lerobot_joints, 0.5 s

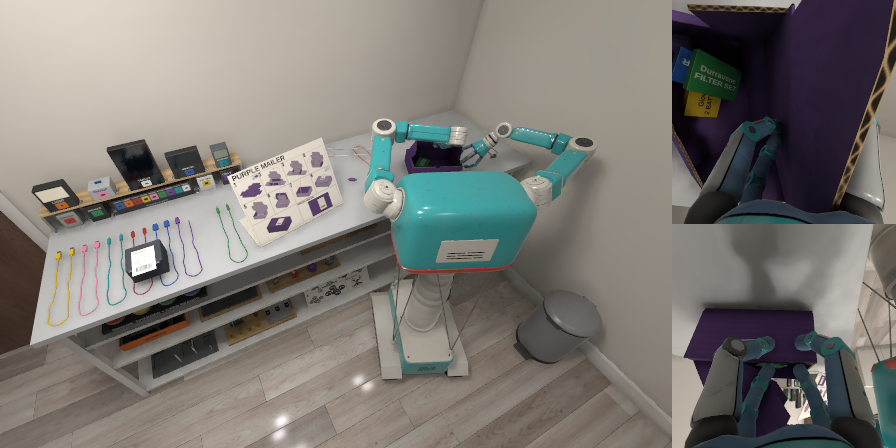R joints 81 76 -72 108 -57 55 85, 472 -194 74, 5 62 -78, -71 57 41, 34, tips 0 -23 123, 25 0 123, 0 25 123, -24 0 123. L joints 107 19 -71 100 47 -101 -37, 501 -59 178, 82 0 -58, 41 71 58, 70, tips 0 73 123, 10 0 123, 0 -10 123, -79 0 119. Torso joints 297. Base. Camera -757 461 973, 68 -3 -73, -4 -100 0
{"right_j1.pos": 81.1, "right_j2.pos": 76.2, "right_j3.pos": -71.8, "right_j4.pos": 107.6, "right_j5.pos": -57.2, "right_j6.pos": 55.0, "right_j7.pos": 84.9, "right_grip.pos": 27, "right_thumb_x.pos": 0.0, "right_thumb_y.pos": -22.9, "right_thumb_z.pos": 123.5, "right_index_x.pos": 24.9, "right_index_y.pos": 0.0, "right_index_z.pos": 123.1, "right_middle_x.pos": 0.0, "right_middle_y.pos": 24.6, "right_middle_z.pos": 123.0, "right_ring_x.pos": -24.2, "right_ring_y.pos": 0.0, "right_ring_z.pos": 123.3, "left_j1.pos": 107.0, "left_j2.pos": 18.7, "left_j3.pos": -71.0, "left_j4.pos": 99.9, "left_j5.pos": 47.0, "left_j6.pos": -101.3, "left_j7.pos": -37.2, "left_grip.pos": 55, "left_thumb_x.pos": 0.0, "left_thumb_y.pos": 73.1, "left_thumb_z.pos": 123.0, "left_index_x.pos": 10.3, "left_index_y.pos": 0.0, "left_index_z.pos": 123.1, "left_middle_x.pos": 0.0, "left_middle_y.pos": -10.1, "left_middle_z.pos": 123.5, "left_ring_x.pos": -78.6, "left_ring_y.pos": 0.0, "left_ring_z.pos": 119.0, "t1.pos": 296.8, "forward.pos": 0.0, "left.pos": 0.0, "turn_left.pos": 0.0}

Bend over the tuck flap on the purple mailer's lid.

{"right_j1.pos": 81.0, "right_j2.pos": 75.8, "right_j3.pos": -72.6, "right_j4.pos": 107.7, "right_j5.pos": -58.6, "right_j6.pos": 54.6, "right_j7.pos": 85.3, "right_grip.pos": 15, "right_thumb_x.pos": 0.0, "right_thumb_y.pos": -22.8, "right_thumb_z.pos": 123.5, "right_index_x.pos": 25.5, "right_index_y.pos": 0.0, "right_index_z.pos": 122.9, "right_middle_x.pos": 0.0, "right_middle_y.pos": 15.8, "right_middle_z.pos": 121.6, "right_ring_x.pos": -22.8, "right_ring_y.pos": 0.0, "right_ring_z.pos": 122.8, "left_j1.pos": 107.9, "left_j2.pos": 15.6, "left_j3.pos": -86.1, "left_j4.pos": 105.9, "left_j5.pos": 23.1, "left_j6.pos": -106.8, "left_j7.pos": -25.0, "left_grip.pos": 54, "left_thumb_x.pos": 0.0, "left_thumb_y.pos": 72.7, "left_thumb_z.pos": 123.5, "left_index_x.pos": 9.4, "left_index_y.pos": 0.0, "left_index_z.pos": 123.1, "left_middle_x.pos": 0.0, "left_middle_y.pos": -8.4, "left_middle_z.pos": 121.8, "left_ring_x.pos": -76.8, "left_ring_y.pos": 0.0, "left_ring_z.pos": 119.5, "t1.pos": 296.3, "forward.pos": 0.0, "left.pos": 0.0, "turn_left.pos": 0.0}
